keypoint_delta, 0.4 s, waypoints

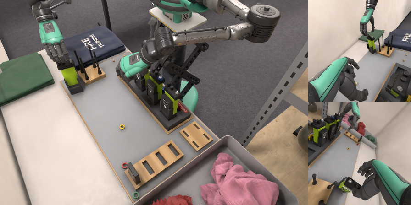R -376 557 696, 1 100 1, 43 1 -90, 48, tips 15 16 124, 21 78 126, 4 79 125, -12 79 122, -28 81 109. L -84 551 567, -4 96 27, 99 0 14, 45, tips 14 -5 122, 15 -88 123, 7 -43 74, -10 -40 66, -21 -39 60. Base. Camera 786, 0 79 62, 100 0 0

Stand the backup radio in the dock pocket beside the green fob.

R500500500498501504502501496t500500500i500500500m500500500r500500500l500500500 L524516394446502520479501437t500500500i500500500m500500499r500500500l500500500 B500500500
